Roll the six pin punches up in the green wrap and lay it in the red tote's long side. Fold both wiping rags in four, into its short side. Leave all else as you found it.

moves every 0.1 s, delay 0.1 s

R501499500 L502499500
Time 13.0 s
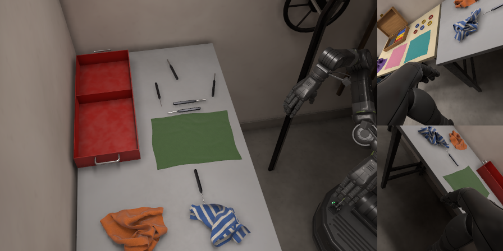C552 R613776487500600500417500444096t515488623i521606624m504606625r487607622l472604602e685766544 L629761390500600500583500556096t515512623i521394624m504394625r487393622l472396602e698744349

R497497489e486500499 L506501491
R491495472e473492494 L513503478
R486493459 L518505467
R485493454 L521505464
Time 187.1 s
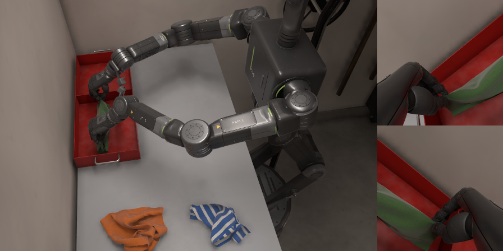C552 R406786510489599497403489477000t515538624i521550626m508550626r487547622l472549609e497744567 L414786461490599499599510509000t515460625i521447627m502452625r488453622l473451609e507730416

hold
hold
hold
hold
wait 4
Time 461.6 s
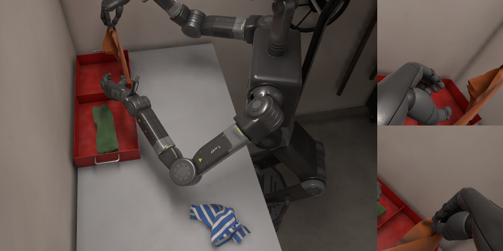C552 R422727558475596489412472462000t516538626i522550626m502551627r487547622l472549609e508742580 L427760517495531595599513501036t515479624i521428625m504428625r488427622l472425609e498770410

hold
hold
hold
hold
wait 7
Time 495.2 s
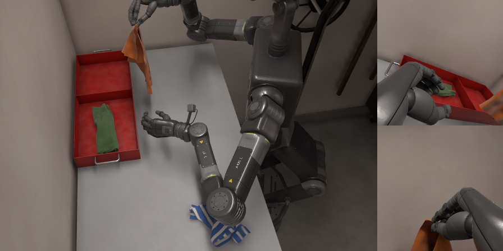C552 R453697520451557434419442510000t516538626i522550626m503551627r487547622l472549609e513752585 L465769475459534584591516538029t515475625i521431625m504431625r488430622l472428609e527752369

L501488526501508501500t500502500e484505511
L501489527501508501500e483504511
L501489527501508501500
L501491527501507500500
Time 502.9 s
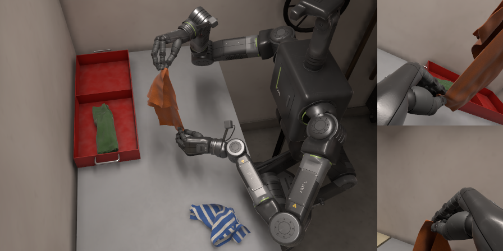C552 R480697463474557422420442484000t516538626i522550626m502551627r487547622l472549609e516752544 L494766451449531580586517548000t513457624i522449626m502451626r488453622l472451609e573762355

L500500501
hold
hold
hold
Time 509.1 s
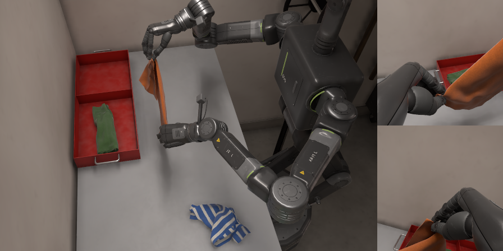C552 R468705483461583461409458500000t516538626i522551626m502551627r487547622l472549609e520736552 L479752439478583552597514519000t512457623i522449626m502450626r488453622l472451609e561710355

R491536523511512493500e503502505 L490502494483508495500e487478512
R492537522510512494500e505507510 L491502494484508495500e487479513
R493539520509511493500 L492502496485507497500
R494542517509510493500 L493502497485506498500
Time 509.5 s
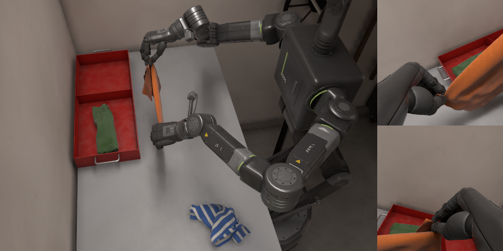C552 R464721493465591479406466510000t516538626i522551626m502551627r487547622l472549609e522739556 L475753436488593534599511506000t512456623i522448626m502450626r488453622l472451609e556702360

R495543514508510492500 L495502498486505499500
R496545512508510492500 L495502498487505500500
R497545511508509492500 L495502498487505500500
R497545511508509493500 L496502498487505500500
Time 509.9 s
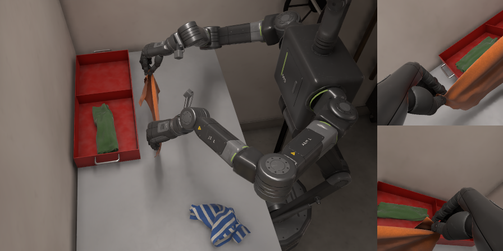C552 R462739499474596494405475520000t516538626i522551626m503551627r487547622l472549609e525745556 L473755435491598517599510496000t513456623i522448626m502450626r488453622l472451609e552699365

R497545511507509493500e506511500 L496501499487505500500
R497543511507509493500e505509499 L496502500488505499500
R498528509505506495500 L498501499492503500500
L500500498496501500500
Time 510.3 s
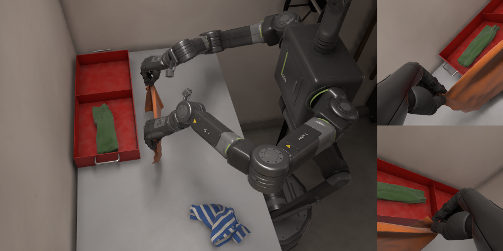C552 R461756502483598504406482528000t517538626i522551626m503551627r487547622l472549609e527749556 L471756435492600502599509488000t513456623i522448626m502450626r488453622l472451609e549697369

hold
hold
hold
hold
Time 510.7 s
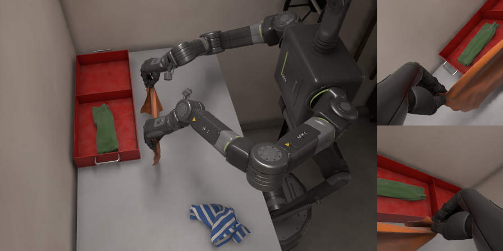C552 R461756502483598505406483529000t517538626i522551626m503551627r487547622l472549609e527749555 L471756434492600501599509488000t513456623i522448626m502450626r488453622l472451609e549696370

hold
hold
hold
L501499497
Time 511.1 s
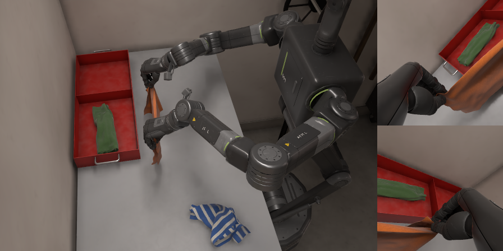C552 R461756502483598505406483529000t517538626i522551626m503550627r487547622l472549609e526749555 L471756434492600501599509488000t513456623i522448626m502450626r488453622l472451609e549696370

hold
hold
hold
hold
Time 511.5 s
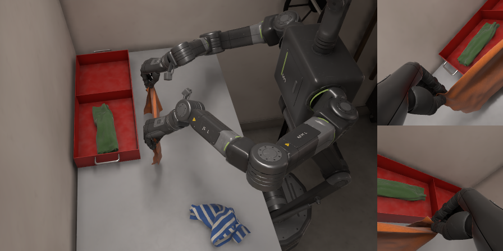C552 R461756502483598505406483529000t517539626i522551626m503550627r487547622l472549609e526749555 L471756434492600501599509488000t513456623i522448626m502450626r488453622l472451609e549696370

hold
hold
hold
hold
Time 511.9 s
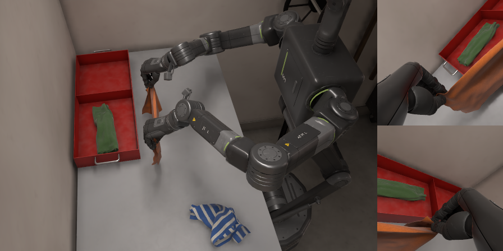C552 R461756502483598505406483529000t517539626i522552626m503550627r487547622l472549609e526749555 L471756434492600501599509488000t513456623i522448626m502450626r488453622l472451609e549696370

hold
hold
hold
hold
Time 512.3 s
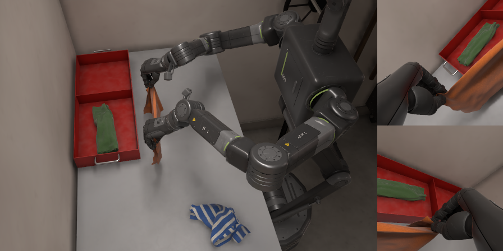C552 R461756502483598505406483529000t517539626i522552626m503550627r487547622l472549609e526749555 L471756434492600501599509488000t513456623i522448626m502450626r488453622l472451609e549696370

hold
hold
hold
hold
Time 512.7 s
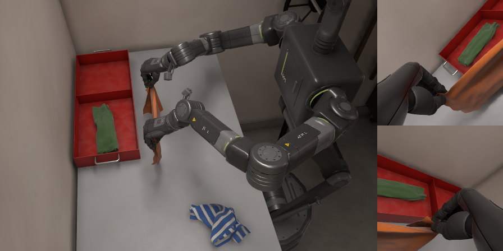C552 R461756502483598505406483529000t517539626i522552626m503550626r487547622l472549609e526749555 L471756434492600501599509488000t513456623i522448626m502450626r488453622l472451609e549696370

hold
hold
hold
hold
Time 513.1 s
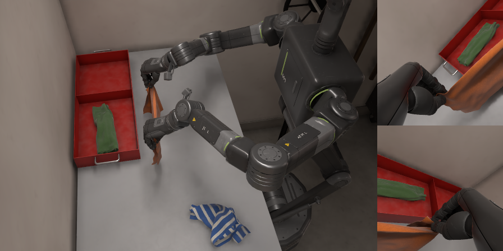C552 R461756502483598505406483529000t517539626i522552626m503549626r487547622l472549609e526749555 L471756434492600501599509488000t513456623i522448626m502450626r488453622l472451609e549696370

hold
hold
hold
hold
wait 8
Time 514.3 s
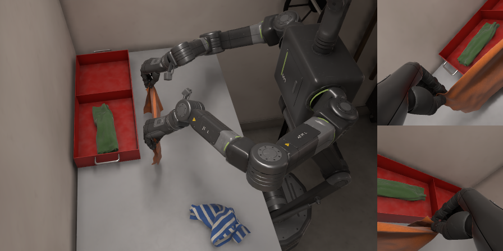C552 R461756502483598505406483529000t517539626i522552626m503549626r487547622l472549609e526749555 L471756434492600501599509488000t513456623i522448626m502450626r488453622l472451609e549696370

hold
hold
hold
hold
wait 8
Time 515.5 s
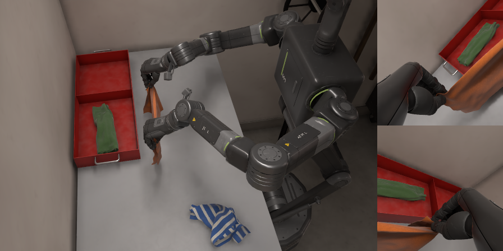C552 R461756502483598505406483529000t517539626i522552626m503549626r487547622l472549609e526749555 L471756434492600501599509488000t513456623i522448626m502450626r488453622l472451609e549696370

hold
hold
hold
hold
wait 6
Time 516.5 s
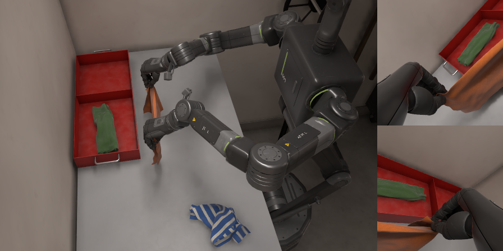C552 R461756502483598505406483529000t517539625i523552626m503549626r487547622l472549609e526749555 L471756434492600501599509488000t513456623i522448626m502450626r488453622l472451609e549696370

hold
hold
hold
hold
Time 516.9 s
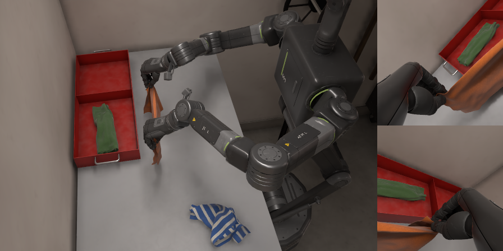C552 R461756502483598505406483529000t517539625i523553626m503549626r487547622l472549609e526749555 L471756434492600501599509488000t513456623i522448626m502450626r488453622l472451609e549696370

hold
hold
hold
hold
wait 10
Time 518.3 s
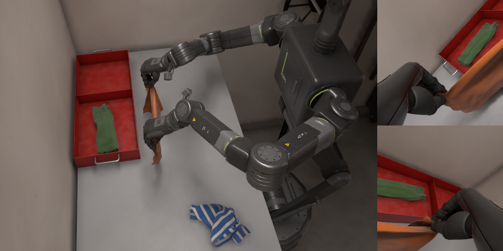C552 R461756502483598505406483529000t517540625i523553626m503549626r487547622l472549609e526749555 L471756434492600501599509488000t513456623i522448626m502450626r488453622l472451609e549696370

hold
hold
hold
hold
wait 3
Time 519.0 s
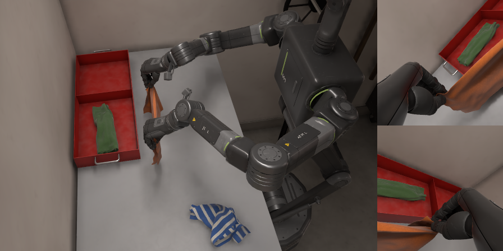C552 R461756502483598505406483529000t517540625i523553626m503549626r487547622l472549609e526749555 L471756434492600501599509488000t513456623i522448626m502450626r488453622l472451609e549696370

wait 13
R500505502500507498500 L500505498
R499511502499514496500 L500512498500500499500
R498515501498518496500 L499517498
R498515501498518496500 L499516498500500498500e496507503
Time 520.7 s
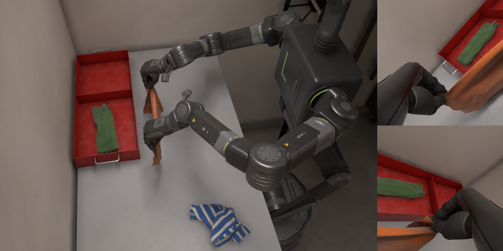C552 R461759502487599505409486540000t517540625i523553626m503549626r487547622l472549609e526750551 L471759434492600501599508488000t513456623i522448626m502450626r488453622l472451609e548699370

R499515500498519496500 L499516499e496504504
R499514500498518496500e495498484 L500515500500499499500e497505503
R501512500497517496500e488477500 L502514500
R502510502497517496500e486465509 L503512501
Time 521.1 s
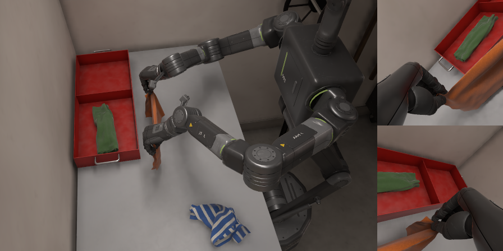C552 R460766502494600504422493562000t517540625i522553627m503548626r487547622l472549609e523748546 L470766434494600500599506488000t513456623i522448626m502450626r488453622l472451609e546701371

R504509504497518497500e486462510 L505511501
R507509504497516497500e490471506 L508510502500500499500
R511509504498511498500e495481508 L513510502
R516509505498506499500e498488510 L517509503t508462477
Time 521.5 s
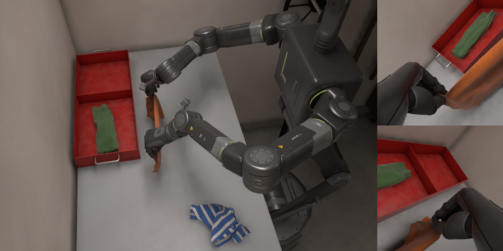C552 R462771503499600501438498579000t517541625i522553627m503546625r487547622l472549609e519736549 L472771435495600500599505488000t513456623i522448626m502450626r488453622l472451609e546703371

R520510504499502499500e501495512 L520510503500500499500
R522511505e503498514 L522511504
R522513504e504503511 L522514504500500498500
R521516504500500500500e505506510 L521518503
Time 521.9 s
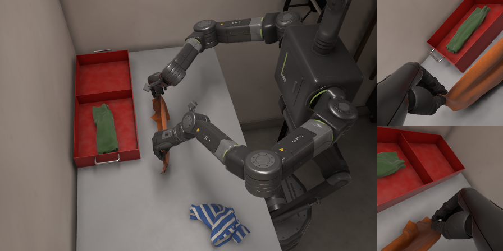C552 R470776504500600500441500581000t517541625i522554627m503546625r487547622l472549609e521735555 L480775436496600500599504488000t513456623i522448626m502450626r488453622l472451609e548705369

R521519503e504505509 L520520503500500498500
R521520504e503501510 L520520503
R520519504e502498509 L521520503500500498500
R520518504e502497508 L520520503
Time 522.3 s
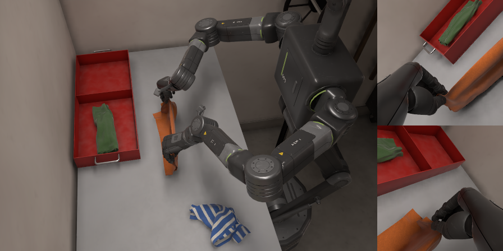C552 R478784505499600500441499581000t518541625i522554627m503546625r487547622l472549609e522736559 L488784437498600500599502489000t513456623i522448626m502450626r488453622l472451609e549709367

R518517503e501496506 L518519503
R515515503e500494504 L516518503
R513513502e499493503 L516517502
R513512502e499493503 L515516502
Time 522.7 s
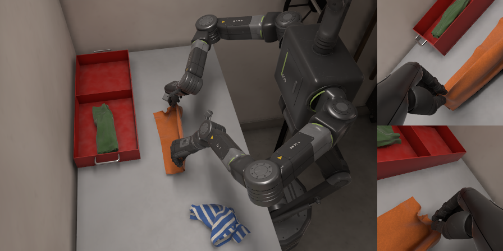C552 R485791506499600500441500581000t518541625i522554627m503546625r487547622l472549609e522734561 L495792438499600500599501488000t513456623i522448626m502450626r488453622l472451609e549714367

R514512502e498492501 L514516502
R513511503e498492501 L514514502
R508507502e499495500 L509509502
hold
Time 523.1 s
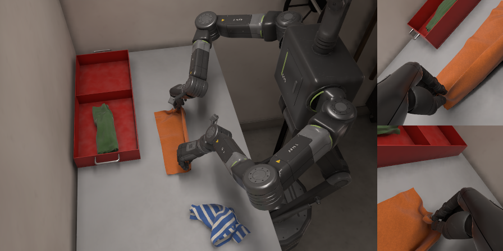C552 R490796507500600500441500581000t518541625i522554627m503546625r487547622l472549609e522732561 L500798439500600500599501488000t513456623i522448626m502450626r488453622l472451609e550719367

L501499500
hold
hold
hold
R505500501 L506500500
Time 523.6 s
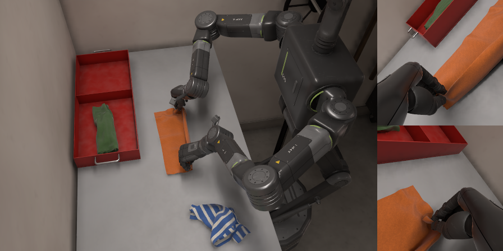C552 R490796507500600500441500581000t518541625i522554627m503546625r487547622l472549609e522731561 L501799439500600500599501488000t513456623i522448626m502450626r488453622l472451609e550719367

R509501503 L511501501
R512502504 L514502502
R512502504 L514501502
R512502504 L514502501
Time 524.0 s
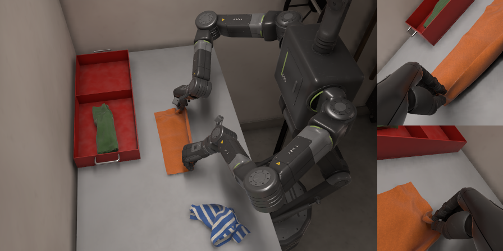C552 R494797508500600500441500581000t518541625i522554627m503546625r487547622l472549609e523733563 L505799439499600500599501488000t513456623i522448626m502450626r488453622l472451609e551720366

R511502504 L514502501
R511502504 L514502501
R510502503 L513501501
R507501502 L509501500
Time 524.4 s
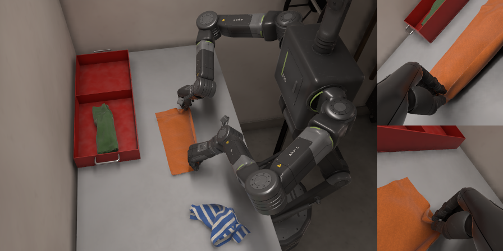C552 R498798509500600500441500581000t518541625i522554627m504546625r487547622l472549609e524734564 L510800440499600501599501488000t513456623i522448626m502450626r488453622l472451609e552722365

hold
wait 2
Rt503538478i496475488m501494495r500502500l500502500 Lt507466481i497524489m503511494r500498500l500498500
R501499502t500517491i498491496m501506499r499511501l498509501 Lt505486493i499506497m502499497r499489501l498491501
Rt498491499i499510499m500518501r499523502l499520501 L501498499t503511500i499489499m501486499r499480500l499480501
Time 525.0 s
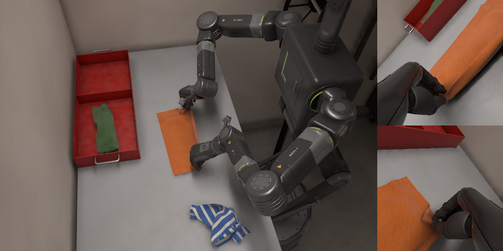C552 R498799509500600500441500581000t518541625i522554627m503545624r487548622l472550609e524734564 L511801440500600501599501489000t513456623i522448626m504450626r488452622l472450609e552722365

Rt497481500i499516500m500524503r499518500l501521500 Lt502520501i499483499m500481499r500480500l500479500
Rt497479500i499520500m501518501r501510499 Lt501524501i498483498m500484499l502486499
Rt498486500i499512499m501512500r501506498l501507499 L501499501500501499500t500516501i499489499m500491500r501493500l501494499
Rt500496500i500503499m501505500 Lt500505500i500497500m500497500
